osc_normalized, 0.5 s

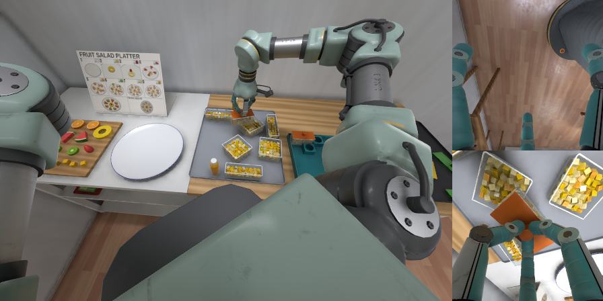R 489 -368 154, 2 -1 -100, -3 100 -1, 9, tips 0 -13 146, 9 5 145, -13 7 146. L 299 378 274, 0 0 -100, 0 -100 0, 142, tips 0 82 147, 71 -41 147, -71 -41 147. Base. Head -31 54. Camera 88 -40 584, 50 -30 -81, -52 -85 0

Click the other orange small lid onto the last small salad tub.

[-0.104, -0.088, 0.013, 0.000, -0.004, -0.048, 0.86, 0.000, 0.000, 0.000, 0.000, 0.000, 0.000, 0.000, 0.000, 0.000, 0.000, 0.000, 0.000, 0.000, 0.000, 0.000, -1.00, 0.000, 0.000, 0.000, 0.000, 0.000, 0.000, 0.000, 0.000, 0.000, 0.000, 0.000, 0.000, 0.000, 0.000]
